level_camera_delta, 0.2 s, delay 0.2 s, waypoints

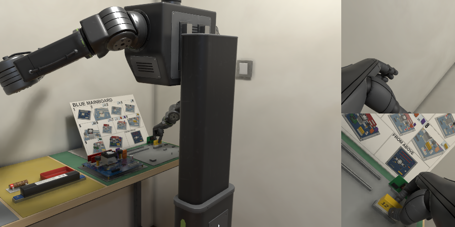R -61 485 1584, -4 100 4, -74 -6 67, 1, tips 13 30 104, 13 50 105, 6 37 56, -8 33 50, -18 34 45. L -446 24 1315, 74 -17 65, 67 27 -69, 81, tips 13 10 103, 18 -89 104, 3 -89 105, -11 -90 102, -24 -88 86. Base. Camera 1330, 0 21 98, 100 -2 0

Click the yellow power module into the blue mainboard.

R491467475499501500499t501514495i502487495m500500497r500500499l500501498 L500500500500500500500 B500500500
